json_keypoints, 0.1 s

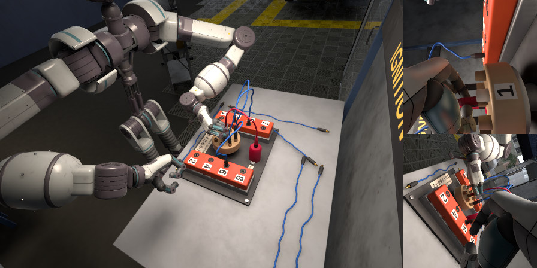R 472 -334 192, 48 17 -86, -10 98 15, 6, tips 24 39 133, 26 77 135, 8 54 93. L 508 11 135, 87 29 -39, -41 87 -26, 0, tips 23 -46 131, 26 -75 137, 9 -54 83. Base. Camera 799 -596 807, -43 57 -70, 87 48 -14
{"right": {"points": [413.9, -355.2, 295.5, 472.9, -347.1, 190.5, 470.3, -321.4, 194.3], "thumb": [24.4, 39.4, 133.4], "index": [26.3, 77.3, 135.1], "middle": [8.1, 54.4, 93.2]}, "left": {"points": [402.8, -24.0, 182.3, 503.6, 19.5, 132.8, 511.7, 2.0, 138.1], "thumb": [22.5, -45.6, 130.8], "index": [26.4, -75.1, 136.5], "middle": [8.7, -54.2, 83.3]}, "base": [0.0, 0.0, 0.000]}

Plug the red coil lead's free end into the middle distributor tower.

{"right": {"points": [413.8, -355.0, 295.3, 472.7, -346.7, 190.3, 470.2, -321.3, 194.0], "thumb": [24.3, 39.3, 133.4], "index": [26.7, 77.4, 135.1], "middle": [8.0, 54.4, 93.3]}, "left": {"points": [402.2, -23.5, 181.9, 501.1, 23.5, 130.9, 512.7, -1.4, 138.4], "thumb": [25.5, -36.6, 133.8], "index": [26.4, -78.1, 134.5], "middle": [8.7, -54.2, 94.3]}, "base": [-0.1, 0.0, 0.000]}
